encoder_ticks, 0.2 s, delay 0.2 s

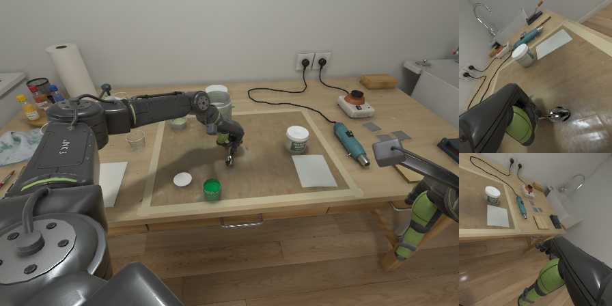R joints 102 30 -85 123 -113 95 -88, 422 -51 981, 0 0 -100, 100 0 0, 96, tips 15 -12 123, 21 106 124, 4 106 125, -13 107 122, -28 104 102. L joints 76 66 -89 74 109 -44 -37, 547 414 794, 0 0 -100, -84 55 0, 0, tips 21 -44 80, 17 -48 125, 6 -43 74, -10 -40 66, -22 -39 60. Torso joints 339. Camera 87 55 1315, 58 46 -67, 63 -78 0
3203,2388,1079,3453,764,3131,1041,96,15,-12,123,21,106,124,4,106,125,-13,107,122,-28,104,102,2907,2800,1033,2886,3293,1544,1631,0,21,-44,80,17,-48,125,6,-43,74,-10,-40,66,-22,-39,60,339

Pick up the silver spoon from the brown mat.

3203,2389,1079,3453,764,3131,1041,96,15,-12,123,21,106,124,4,106,125,-13,107,122,-28,104,102,2923,2803,1037,2893,3280,1528,1653,0,21,-44,81,17,-48,124,6,-44,74,-9,-40,66,-23,-39,60,339
